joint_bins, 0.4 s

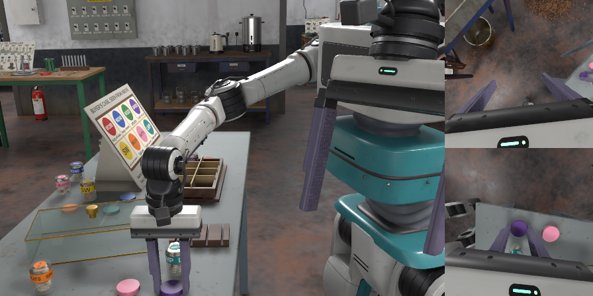R joints 74 -6 -90 48 -103 81 -17, 530 42 14, 0 0 -100, 95 -32 0, 45. L joints 114 85 -81 122 -87 110 -115, 366 424 321, 26 15 -95, 50 -87 0, 128. Torso joints 403. Base. Camera 615 782 539, -24 -92 -31, -96 27 -3

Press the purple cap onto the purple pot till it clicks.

143 146 135 161 135 145 141 71 128 128 128 128 128 128 128 255 128 128 128 128
